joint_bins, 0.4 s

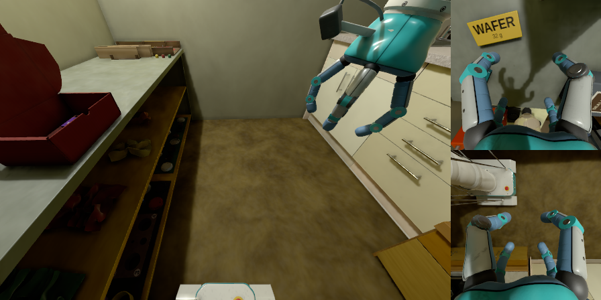R joints 88 63 -94 120 -85 60 -64, 380 -186 137, -3 18 -98, 71 -69 -15, 66, tips 0 -40 123, 39 0 123, 0 40 123, -40 0 123. L joints 61 135 -118 105 -62 42 -72, 74 684 111, 0 -1 -100, 83 -55 0, 106, tips 0 60 123, 60 0 123, 0 -60 124, -60 0 123. Torso joints 469. Base. Head 0 43. Camera 159 0 268, 73 0 -68, 0 -100 0

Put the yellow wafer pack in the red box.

127 128 128 128 127 127 128 134 128 128 128 128 128 128 128 128 128 128 128 128 148 92 95 58 178 137 113 216 128 128 128 128 128 128 128 128 128 128 128 128 129 128 128 128 128 128
